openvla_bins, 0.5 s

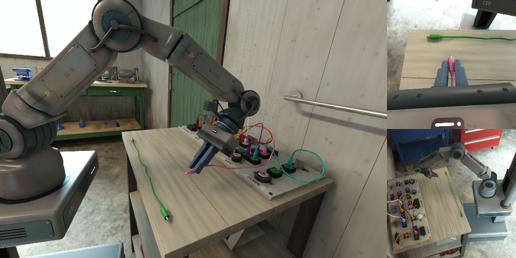R 6 102 468, -61 78 -10, -54 -32 78, 11. Base. Camera 318, 7 -95 -31

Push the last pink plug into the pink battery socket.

155 82 178 176 137 73 1 128 128 128
